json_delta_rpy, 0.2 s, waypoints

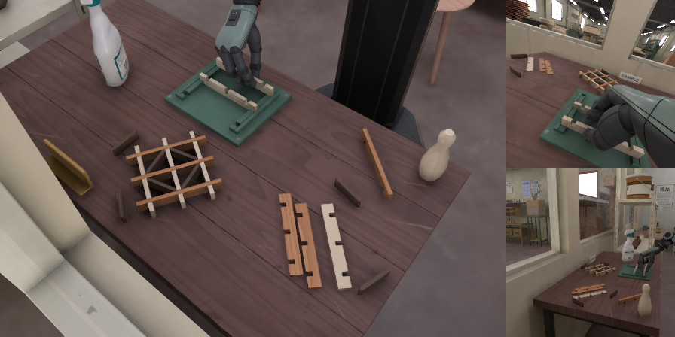R 467 -148 44, 10 36 -93, 99 -14 6, 3, tips 19 44 148, 30 66 150, 7 66 150, -14 51 67. Base. Camera 1151 296 777, -50 -33 -80, -52 85 -2

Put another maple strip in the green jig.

{"arm": {"position": {"x": 0.0, "y": -0.1, "z": -4.1}, "grip": 0.00, "thumb": {"thumb_x": 3.0, "thumb_y": 30.0, "thumb_z": -13.0}, "index": {"index_x": -2.8, "index_y": -15.0, "index_z": -6.4}, "middle": {"middle_x": 0.0, "middle_y": -16.0, "middle_z": -9.0}, "ring": {"ring_x": 0.0, "ring_y": -0.8, "ring_z": 0.5}}, "base": {"forward": -0.1, "left": 0.0, "turn_left": 0.0}}
